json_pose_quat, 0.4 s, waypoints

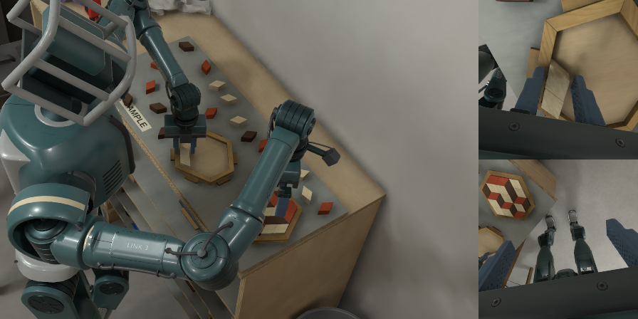R 476 -69 396, 0 0 -100, 0 -100 0, 110. L 258 308 46, 0 1 -100, 99 11 0, 34. Base. Camera 319 -927 1527, 5 63 -77, 100 3 8
{"right": {"position": [0.476, -0.069, 0.396], "rotation": [0.000, 1.000, 0.000, 0.000], "gripper": 0.110}, "left": {"position": [0.258, 0.308, 0.046], "rotation": [0.003, -0.667, -0.745, -0.005], "gripper": 0.034}, "base": [0.000, 0.000, 0.000]}

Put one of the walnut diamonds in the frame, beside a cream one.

{"left": {"position": [0.257, 0.309, 0.063], "rotation": [0.003, -0.670, -0.742, -0.005]}}
